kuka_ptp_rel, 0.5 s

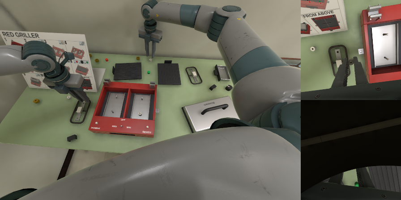R joints 83 30 -91 72 -94 84 -94, 730 -226 52, 0 0 -100, -69 -72 0, 30. L joints 97 44 -107 126 86 -77 59, 486 199 90, 1 0 -100, -39 -92 -1, 17. Torso joints 739. Base. Camera 119 -20 586, 46 -16 -87, -32 -95 0

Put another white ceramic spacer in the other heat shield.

L: PTP_REL {A1 -1.42, A2 -12.25, A3 2.65, A4 6.17, A5 -1.12, A6 -1.22, A7 18.65}
L: GRIP(9.3)
